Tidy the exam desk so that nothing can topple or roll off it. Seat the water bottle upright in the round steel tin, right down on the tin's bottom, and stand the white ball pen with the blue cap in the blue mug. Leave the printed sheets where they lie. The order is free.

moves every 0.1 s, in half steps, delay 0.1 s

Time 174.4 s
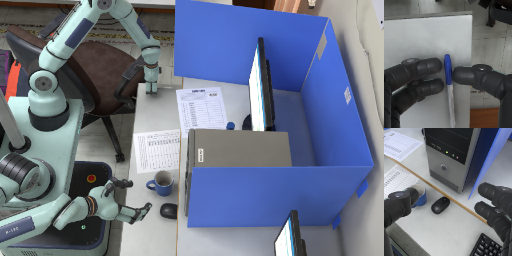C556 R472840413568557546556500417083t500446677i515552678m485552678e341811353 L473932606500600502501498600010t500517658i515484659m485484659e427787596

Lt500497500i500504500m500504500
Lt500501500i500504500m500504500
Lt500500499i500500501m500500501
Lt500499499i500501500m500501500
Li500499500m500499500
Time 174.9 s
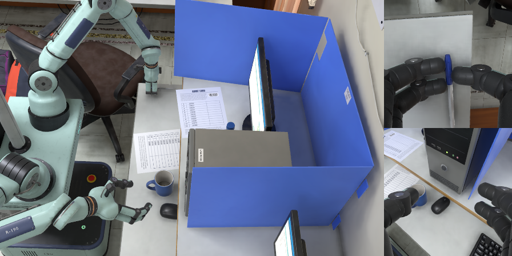C556 R472840413568557546556500417083t500446677i515552678m485552678e341811353 L473932606500600502501498600006t500516658i515487659m485488659e428787596

Lt500497499i500501500m500501500
hold
hold
L500498502
L500492502
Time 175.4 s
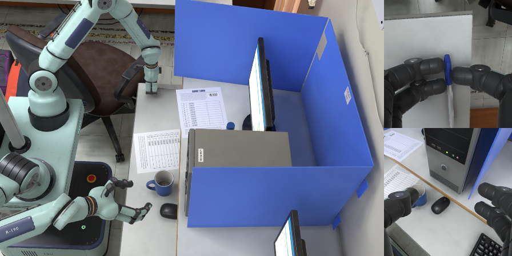C556 R472840413568557546556500417083t500446677i515552678m485552678e341811353 L473932606500600502501498600005t500515658i515487659m485487659e428787596

L500482502
L500476500
L500474500
L500478500
L500486500
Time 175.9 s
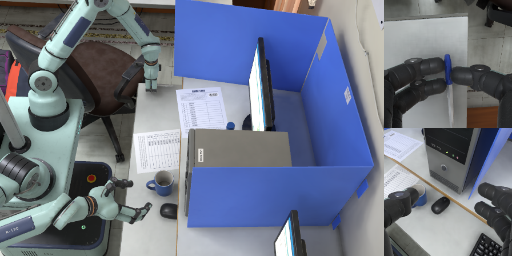C556 R472840413568557546556500417083t500446677i515552678m485552678e341811353 L472927606500600502501498600005t500515658i515487660m485487660e425784595

hold
hold
hold
L494488495
L487472489
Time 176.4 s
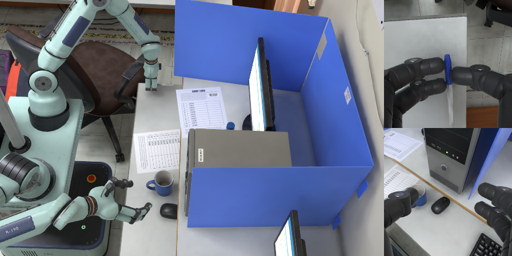C556 R472840413568557546556500417083t500446677i515552678m485552678e341811353 L472926606500600502501498600005t500515658i515487660m485487660e423783595

L480454480500498500500
L476442472498496502500
L474432457492490503500
L479426444486482505500
L488434435481476506500
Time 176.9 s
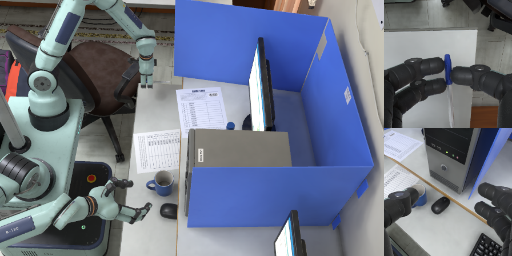C556 R472840413568557546556500417083t500446677i515552678m485552678e341811353 L467912598499600499496501600005t500515658i515487660m485487660e413775593

L496446433477474508500
L504458434475472510500
L508464434475470510500
L512470431475470510500
L514474431475470508500
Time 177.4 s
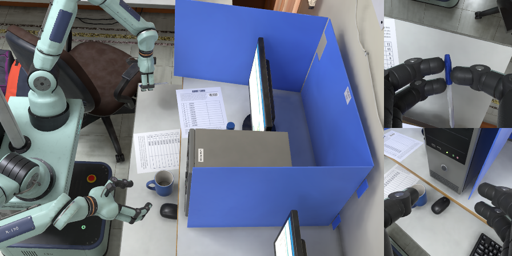C556 R472840413568557546556500417083t500446677i515552678m485552678e341811353 L467899580495598479470519594005t500515658i515487660m485487660e405770592

L518478431475470508500
L518482431475470508500
L518482429475470506500t500499500i500502499m500503499
L518482429475470506500
L518480429475472508500
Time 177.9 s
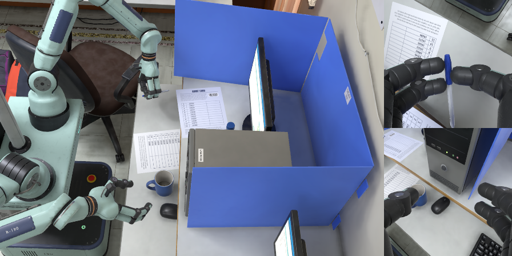C556 R472840413568557546556500417083t500446677i515552678m485552678e341811353 L471893561498591458445534576005t500515658i515487660m485488660e407771591

L518482431475472508500
L518482431475470506500
L516482431475470506500
L516482431475470506500
L518482429475470508500
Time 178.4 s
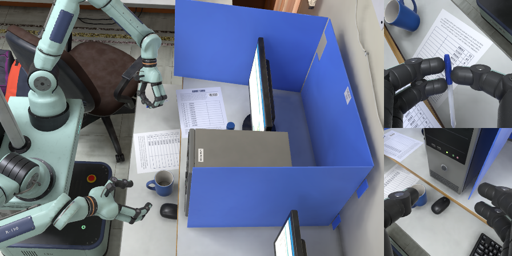C556 R472840413568557546556500417083t500446677i515552678m485552678e341811353 L476888542506580440426544551005t500515659i515487660m485488660e408771591

L518482429475470508500
L516482429475470506500e505500494
L516482431475470506500
L516482429475470506500
L516482429475470506500
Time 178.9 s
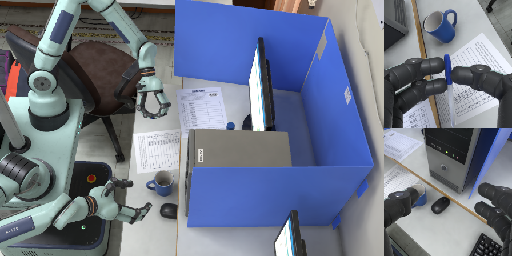C556 R472840413568557546556500417083t500446677i515552678m485552678e341811353 L481883523519566427413545519005t500515659i515487660m485488660e410772590

L516484429477470506500
L514486435479472506500
L513488441482474504500
L511490447482476504500
L509490447482478504500
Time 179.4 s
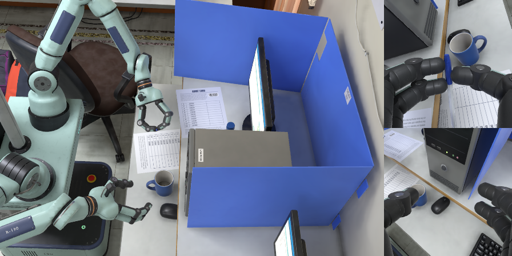C556 R472840413568557546556500417083t500446677i515552678m485552678e341811353 L486878505534553423410541489005t500515659i515487660m485488660e413773589

L511492447484478505500
L511494445484478505500e526500460
L509494441482476504500e527496440
L510496435479476506500e530496428
L514498429479474506500e535502427
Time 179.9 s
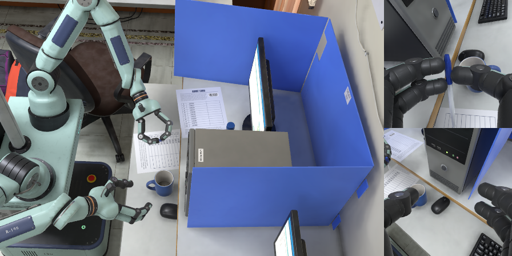C556 R472840413568557546556500417083t500446677i515552678m485552678e341811353 L489876490547543423412532464005t500515659i515487660m485488660e419774582

L515500421479472506500e541508421
L514504411482474504500e544514414
L515506403486478503500e541518405
L514508411492486503500e532518414
L509508424496492502500e524516432
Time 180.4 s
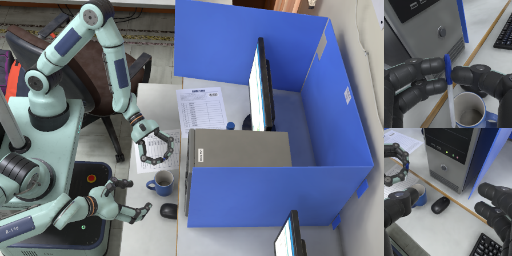C556 R472840413568557546556500417083t500446677i515552678m485552678e341811353 L494877468561533428421520443005t500515659i515487660m485488660e430777561

L507506444e517514449
L504506460
L502502480
L501500494
hold
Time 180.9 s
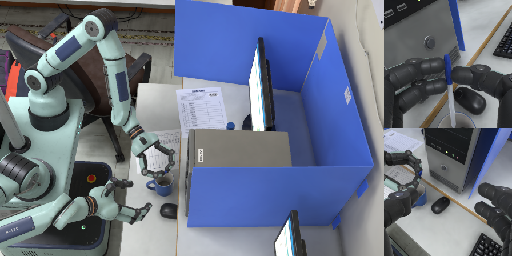C556 R472840413568557546556500417083t500446677i515552678m485552678e341811353 L495878457562533429422520440005t500515659i515487660m485488660e434779549

hold
L500514500
L500530502
L500550504
L499564506
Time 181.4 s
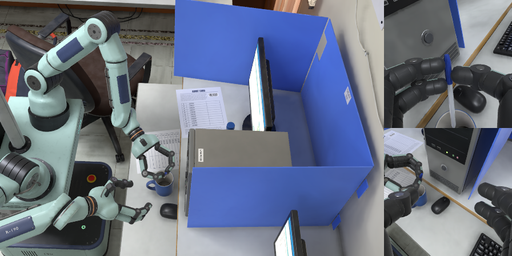C556 R472840413568557546556500417083t500446677i515552678m485552678e341811353 L495882457562533429422520441005t500515659i515487660m485488660e436781548

L499574508e550556482
L499572508e549560486
L497560506
L498546504
L498532502
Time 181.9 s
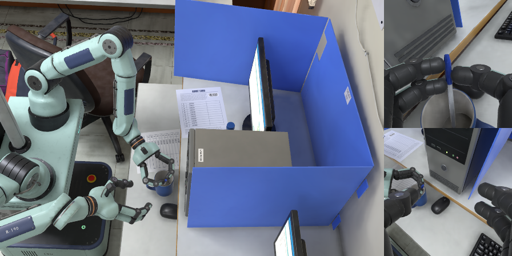C556 R472840413568557546556500417083t500446677i515552678m485552678e341811353 L495900459562533429422520441005t500515659i515487660m485488660e447794544

L500524502
hold
hold
hold
L500502500i500501500m500501500
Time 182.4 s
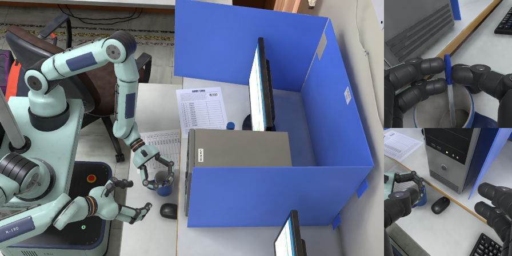C556 R472840413568557546556500417083t500446677i515552678m485552678e341811353 L495904459562533429422520441005t500515659i515487660m485488660e450798542

L502502498t500500501i500501500m500501500
Lt500501500i500499500m500499500
hold
Lt500501499i500498500m500498500
Lt500502500i500498500m500498500
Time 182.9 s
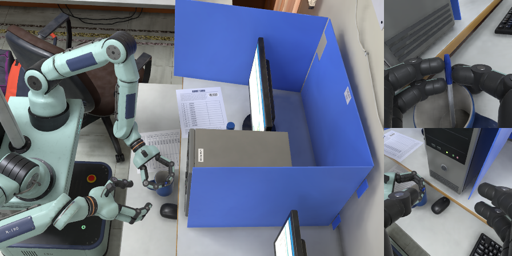C556 R472840413568557546556500417083t500446677i515552678m485552678e341811353 L495904459562533429422520441007t500516659i515486660m485487660e450799542

Lt500505500i500495500m500495500
L500498500t500508500i500492500m500491500
L496490504t500510500i500489500m500489500
L491480509t500511501i500488500m500488500
L491470511t500511501i500488500m500488500
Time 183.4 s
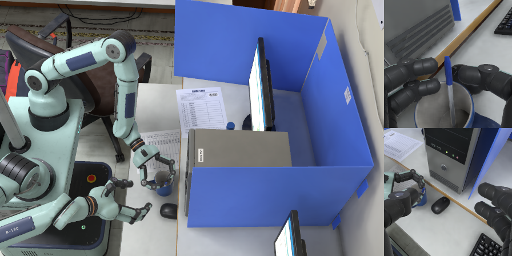C556 R472840413568557546556500417083t500446677i515552678m485552678e341811353 L495903459562533429422520441027t500526659i515476660m485477660e449798542

L491464511t500511503i500488504m500488503
L489454515t500511508i500489509m500489508
L486442523t500510512i500490513m500493511e460450541
L485428537501498506500t500509513i500493512m500489514
L485422551503498510500t500509509i500494508m500489510
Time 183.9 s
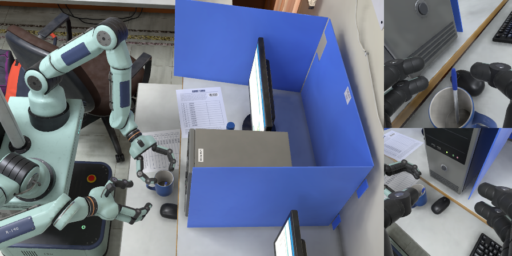C556 R472840413568557546556500417083t500446677i515552678m485552678e341811353 L492891464562533429422519440063t500544670i515458671m485460670e442788548

L488422563503496514500t500509504i500489505m500488506
L493430574502494518500t500508501i500490503m500492502
L499440584504494518500i500493501
L502446589504496518500t500503500i500497500
L506456587504496518500
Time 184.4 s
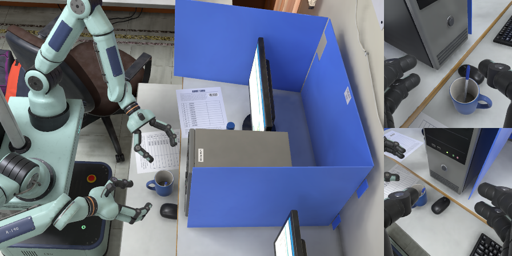C556 R472840413568557546556500417083t500446677i515552678m485552678e341811353 L489872483560544433423510437088t500556677i515446678m485446678e419770567

L507462581505496516500e429484572
L506466569505496514500
L505472559503498512500
L504478547503498510500
L505482539503498508500
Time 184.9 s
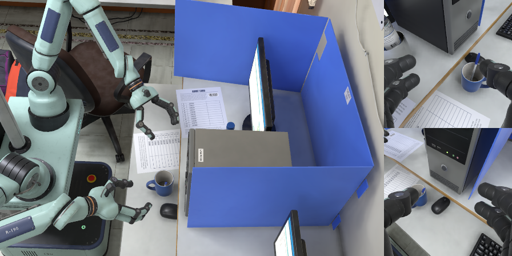C556 R472840413568557546556500417083t500446677i515552678m485552678e341811353 L490864502556553436424502435090t500557677i515445678m485445678e401765584

L503484528501498506500
L503492516
hold
L500500500
hold
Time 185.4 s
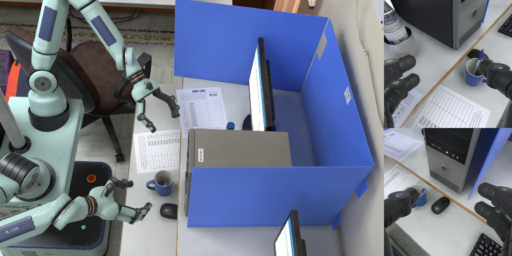C556 R472840413568557546556500417083t500446677i515552678m485552678e341811353 L491861507555556438425500434090t500557677i515445678m485445678e396765588

hold
hold
hold
hold
hold
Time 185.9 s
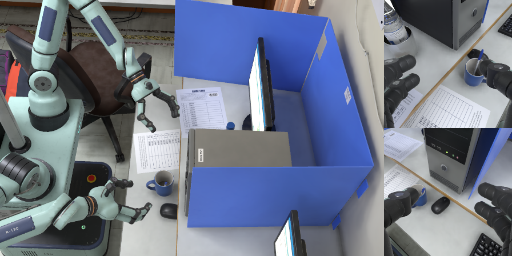C556 R472840413568557546556500417083t500446677i515552678m485552678e341811353 L491861507555556438425500434090t500557677i515445678m485445678e396765588

hold
hold
hold
hold
hold
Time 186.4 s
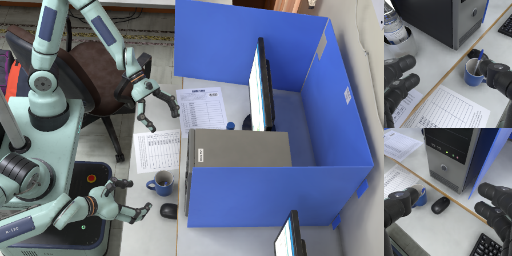C556 R472840413568557546556500417083t500446677i515552678m485552678e341811353 L491861507555556438425500434090t500557677i515445678m485445678e396765588

hold
hold
hold
hold
hold
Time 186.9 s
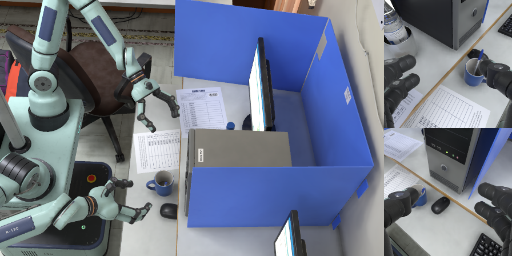C556 R472840413568557546556500417083t500446677i515552678m485552678e341811353 L491861507555556438425500434090t500557677i515445678m485445678e396765588

done
